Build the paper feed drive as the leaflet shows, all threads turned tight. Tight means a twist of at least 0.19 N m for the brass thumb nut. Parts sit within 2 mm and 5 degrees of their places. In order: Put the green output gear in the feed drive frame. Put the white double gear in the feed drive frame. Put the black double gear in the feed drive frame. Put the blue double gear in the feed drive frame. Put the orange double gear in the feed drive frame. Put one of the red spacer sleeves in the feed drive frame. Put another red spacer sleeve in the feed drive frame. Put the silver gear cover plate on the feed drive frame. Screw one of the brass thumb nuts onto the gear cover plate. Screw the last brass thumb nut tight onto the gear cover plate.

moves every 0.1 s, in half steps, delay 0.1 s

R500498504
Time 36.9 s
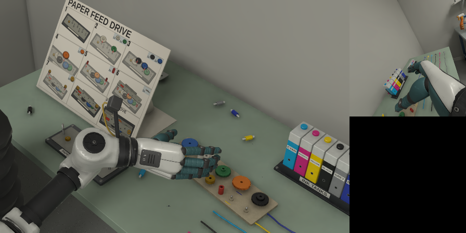C539 R519696468565532569575488435096t515488623i521606624m504606625r487607622l472604602e416707397

R500502504
R500516504e504514494
R498534502e504530492
R498550502e504544492
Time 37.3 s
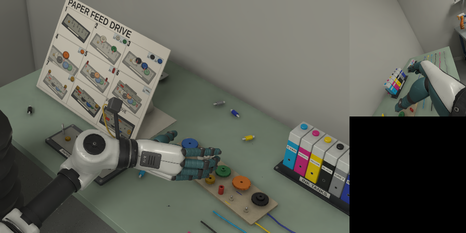C539 R519699468565532569575488435096t515488623i521606624m504606625r487607622l472604602e416708397

R500552502e504546492
R500550504e504544494
R500544504e506542492
R500540504e508540492
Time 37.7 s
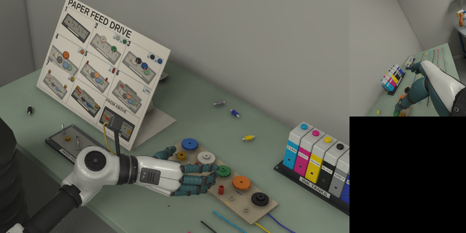C539 R519710468565532569575489435096t515488623i521606624m504606625r487607622l472604602e416718397

R500538502e508538490
R500532502e512536490
R498516502e514528488
hold
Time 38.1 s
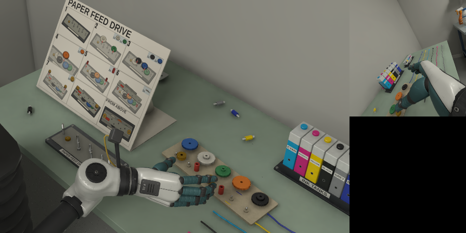C539 R519718468565532569575489435096t515488623i521606624m504606625r487607622l472604602e417726396

hold
hold
hold
hold
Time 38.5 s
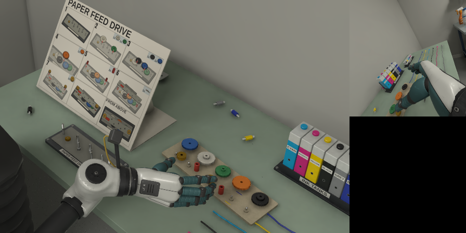C539 R519718468565532569575488435096t515488623i521606624m504606625r487607622l472604602e418728395

B500500501
B497498506
B491496514
B485493525
B480490535
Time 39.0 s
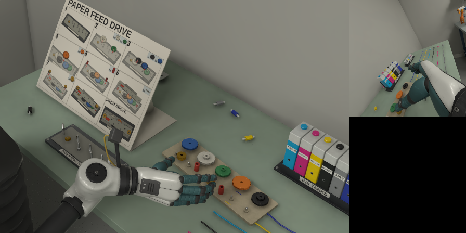C539 R519718470563533570576488437096t515488623i521606624m504606625r487607622l472604602e418728394

R496496498 B475486544
B471484552
B466481560
B463479567
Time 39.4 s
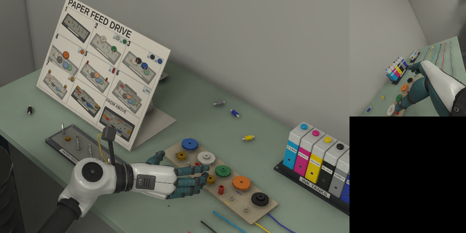C539 R513718476554532578584489447096t515488623i521606624m504606625r487607622l472604602e423728389

B460477572
B458475577
B456474580
B455474582
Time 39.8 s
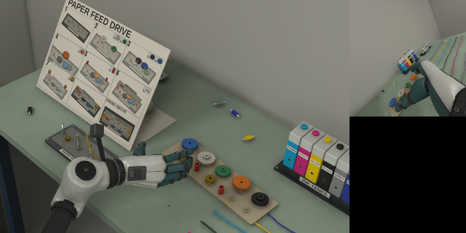C539 R503718486537532587593488465096t515488623i521606624m504606625r487607622l472604602e433728382

B454474583
B455474581
B456474579
B458475575
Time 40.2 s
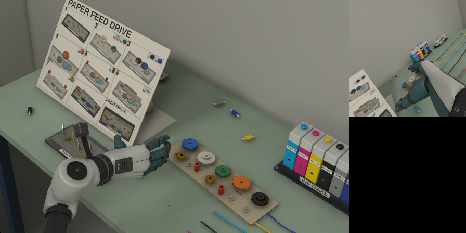C539 R488718494514532594599488489096t515488623i521606624m504606625r487607622l472604602e446728377

B460477573
B464479567
B467482559
B471484551
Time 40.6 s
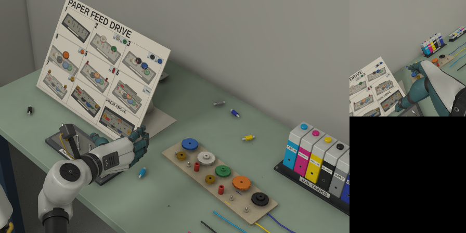C539 R475718498494532594599489510096t515488623i521606624m504606625r487607622l472604602e458728375

B476487543
B481489535
B486493525
B491496515
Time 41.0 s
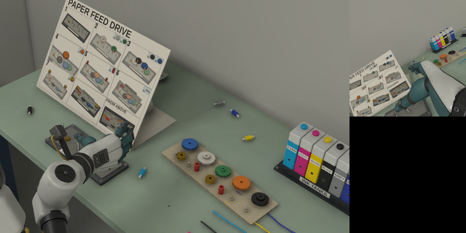C539 R466718499481532593597488523096t515488623i521606624m504606625r487607622l472604602e465728375

hold
hold
hold
hold
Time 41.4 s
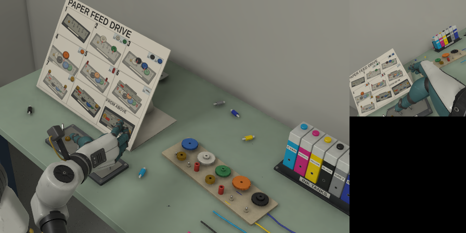C539 R464718499479532592596488526096t515488623i521606624m504606625r487607622l472604602e466728375

hold
hold
Rm500497500
Ri498500500m500480498r500487501l500497502
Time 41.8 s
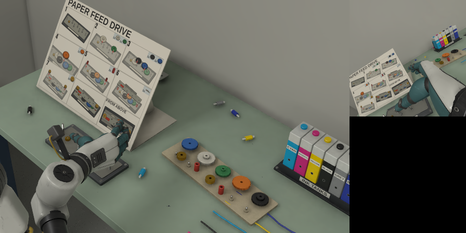C539 R464718499479532592596489526096t515488623i521606624m504606625r487607622l472604602e467728375

Ri496500500m500453483r500460494l502476507
Ri495500500m502444459r502439468l506444494
Rm503461454r503450451l507439465
Ri498500500m502485468r502476457l504463454
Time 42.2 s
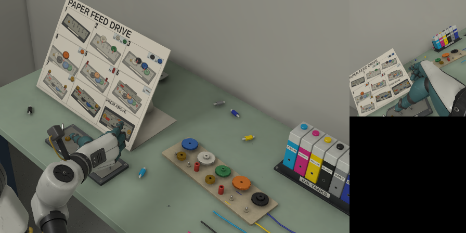C539 R464718499479532592596489526079t515488623i517606624m504559607r487564613l474575609e467728375

Rr501495478l501491465
Rm500500496l500500488
Rt500502501i500498501r500500494l501501495
R498476502494496492500t500512501i500489501m500500499
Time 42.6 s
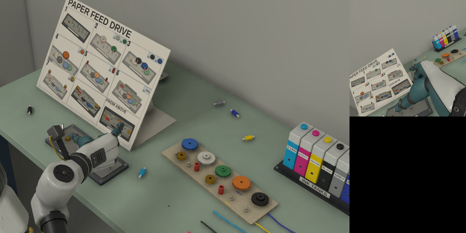C539 R464718499479532592596489526072t515488623i515605624m506544575r490540571l478538562e467728375

R500450506484492482500
R506448522478488472500t500513501i500487501
R518472542476488470500i500487500
R526496556476488470500t500506499i500487500
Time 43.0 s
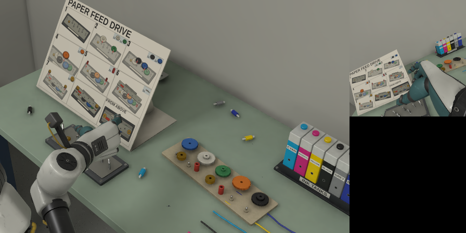C539 R464712500478542588593481532053t515501626i516593625m506544574r490540566l479539560e474725379

R528512558478488472500t500509500i500489500
R526520558478488472500t500510500i500495500
R526520556478490470500t500509500i500496500
R524520556476490470500t500498500
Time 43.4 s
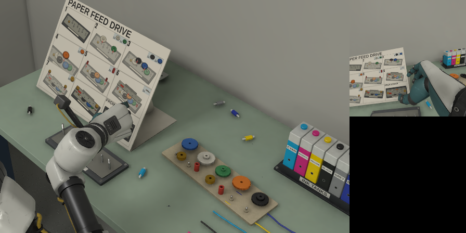C539 R470714511481560578585469544036t515510625i516579626m506544574r490540566l479539560e480722391

R526522556476488470500t501510499i501484498m500500498r500501498l500500498
R530524554476488470500t500502500i500499500m500499500r500501500l500500499
R536524546478488472500t499504499i499503500m500500501l500500501
R544522534478488472500t499500500m500500501r500500501l500500501
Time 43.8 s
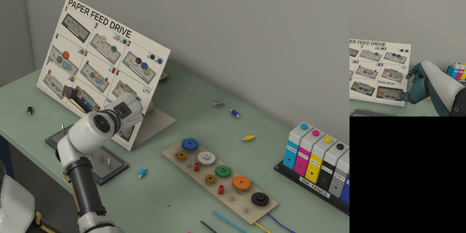C539 R477720523491576564572460557025t516517625i516571625m506543574r490541565l479539559e476724405

R552520522476488470500
R556518506476488470500
R558514494478488470500
R560512484478488470500
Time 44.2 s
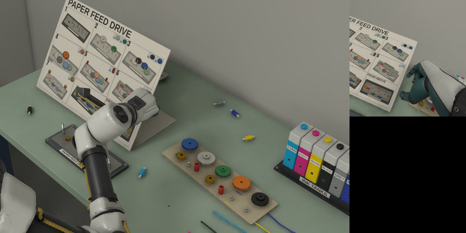C539 R487725527500585552560458568027t515518625i515576625m506543574r490540566l478539560e479720408

R558510480478490472500
R556510480476488472500
R556512480476488472500
R556512480476488470500
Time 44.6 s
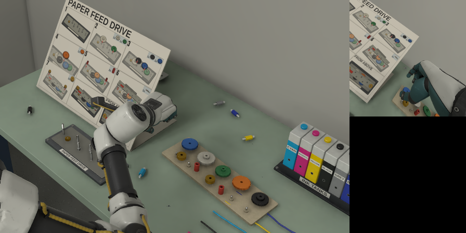C539 R500728524514591539545459579027t515518625i515576625m506543574r490540566l478539560e489712406

R556512478478488470500
R556512478478488470500
R558514478476488472500
R558514480476488472500
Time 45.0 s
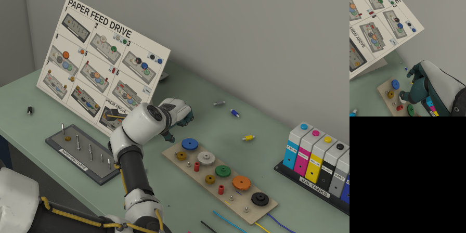C539 R512732519530592526530465589027t515518625i515576625m506543574r490540566l478539560e495705404

R556514480478488472500
R556514478478488470500
R556512478478488470500
R556514478476488470500
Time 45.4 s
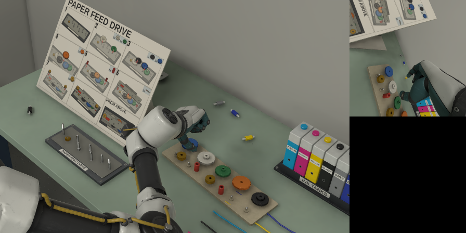C539 R525735515547587515516475595027t515518625i515576625m506543574r490540566l478539560e498701403

R556516478476488472500
R554520480476488472500
R550526480478488472500
R536534484482492476500
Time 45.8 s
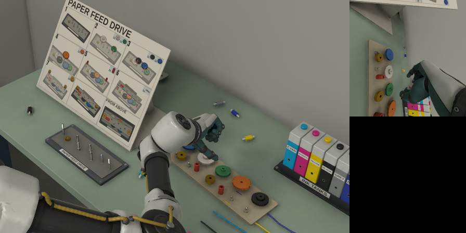C539 R537738510562578506504489599027t515518625i515576625m506543574r490540566l478539560e499700403

R516536492490496486500
R500526498496498494500
hold
hold
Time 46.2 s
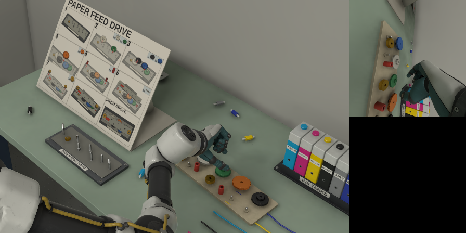C539 R543745508570571502499498600027t515518625i515576625m506543574r490540566l478539560e494706405

hold
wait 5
R498494498
hold
R498494498
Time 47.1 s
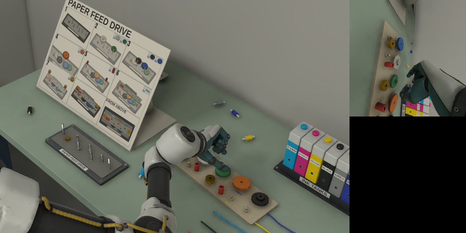C539 R542745508571571502499498600027t515518625i515576625m506543574r490540566l478539560e494706405

hold
hold
R496510500
R494524500
R494532500
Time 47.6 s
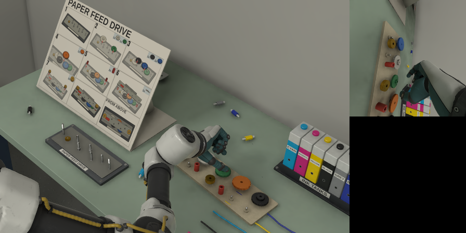C539 R542747508570571502499498600027t515518625i515576625m506543574r490540566l478539560e494706405

R496528500
R498522500
R498518500
R498512498
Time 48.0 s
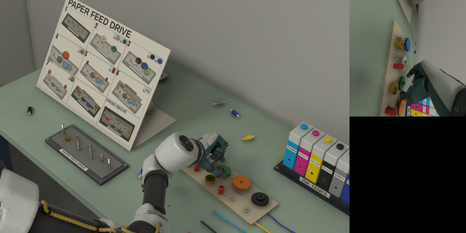C539 R542753509571571502499498600027t515518625i515576625m506543574r490540566l478539560e490711406

R498508498
hold
hold
hold
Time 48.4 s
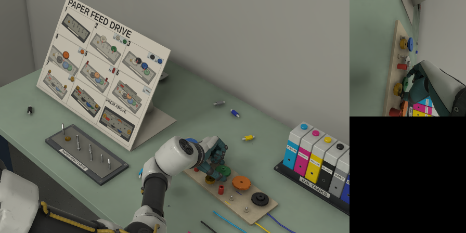C539 R542755508571571502499498600027t515518625i515576625m506543574r490540566l478539560e489712406

Rt500506500i500495500
hold
Rt500506500
Rt500500499i500495500
Rt500504499i500496500
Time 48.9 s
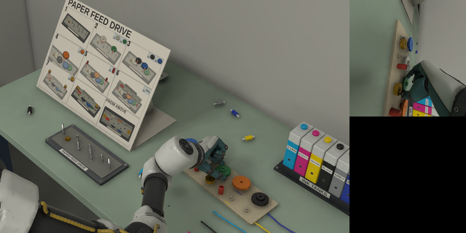C539 R542755508571571502499498600022t515521625i515573625m506543574r490540566l478539560e489712406

Rt501509498i501492498m500500498r500500498l501500498
Rt501514498i501490498m500500497r500500497
Rm500500497l501500497
Ri501490498m500500497r500500497
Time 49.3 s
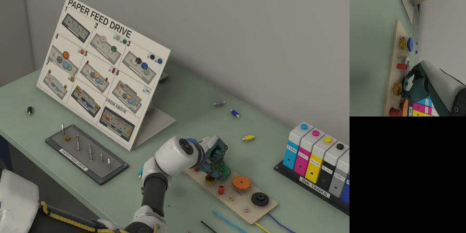C539 R542755508571571502499498600020t515522624i515571625m506543572r490540564l479539558e489712406

Rm500500497r500500497l501500497
Rt501510498i502491498m500500497r500500497
Rt501511498i501493499m500500497r500500497l500500498
Ri501494499m500500497r500501497l500500498
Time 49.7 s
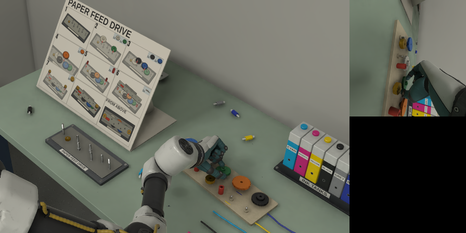C539 R542754508571571503499497600016t515524624i515567624m506543568r490540561l479539555e489712406

R498498502m500500497l500500498
R498484502m500500497r500501498l500501498
R494466502
R474440504502506500500m500501498r500501498
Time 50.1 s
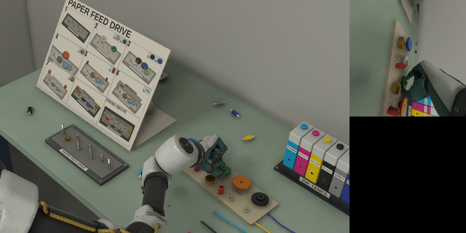C539 R542753508571571502499498600016t515524624i515567625m507544564r490541558l479540552e490711406

R448428506502510500500t502512498i501494499l500501499
R418444508500516500500i500495499m500501499r499501499
R418470506498514500500t499495502i499506502m500500502r499500501l500500501
R448490504t499497502i499503502m500499512r500498510l501498508
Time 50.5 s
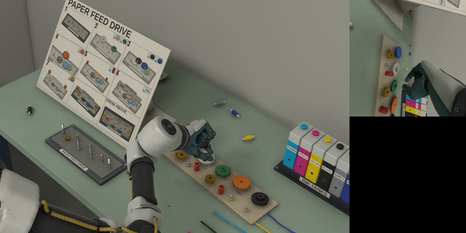C539 R531742509570571498507497600000t516537622i516558623m507544563r490542556l478541551e490710406

R486496502500504498500t499499502
R500498498t500504501i500497501
R500498498t500505500i500496500l500500502
Rt499506500i500495500
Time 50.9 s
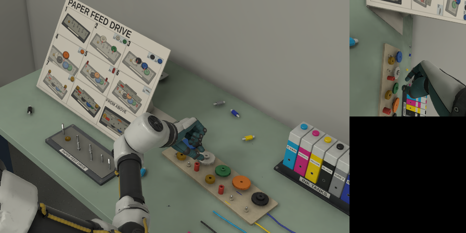C539 R527742510571571495509497600003t515535625i516562626m507543574r490540566l479539559e485715409

Rt500506500i501494500
Rt500505500
R504488498500502502500t500490500i499508500
R520460498502504512500t500476500i499520500
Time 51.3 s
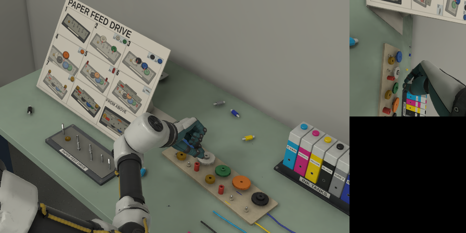C539 R527742510571571495509497600000t515541625i516556626m507543575r490540566l479539559e485715409

R542446496504506522500
R570476494504508528500t500486499
R580524492502508526500
R556548496502506518500
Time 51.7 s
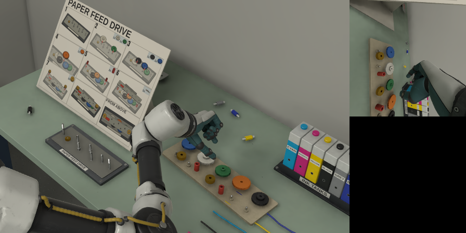C539 R537737509559580493515497599026t515518625i515576626m507543575r490540566l479539560e495704408

R522542498502502508500
R500524500
hold
R496498498
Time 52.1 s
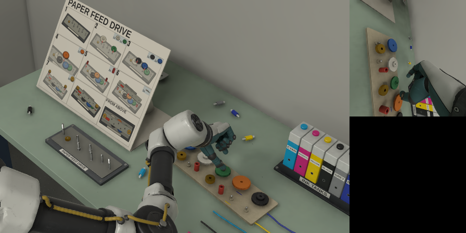C539 R542745509554584493516497599027t515517624i515576626m507543575r490540566l479539560e494704410

hold
hold
hold
hold
R498512500
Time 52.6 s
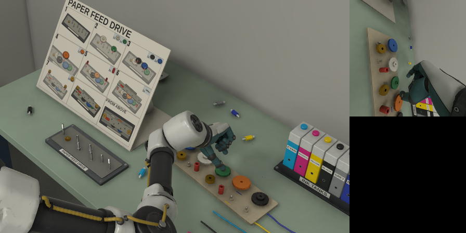C539 R542745509554584493516497599027t515517624i515576626m507543575r490540566l479539560e494705410

R498530500
R498536500
R498530500500500500500
R498522500
